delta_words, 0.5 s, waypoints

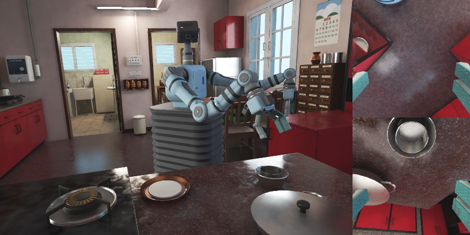R 339 230 766, 30 85 -43, 82 0 57, 120. L 636 265 1287, 0 100 0, 52 0 85, 120. Camera 421, -1 20 98, 100 4 0

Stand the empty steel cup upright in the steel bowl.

R up 6 tipnear 1 tipright 1 L right 0
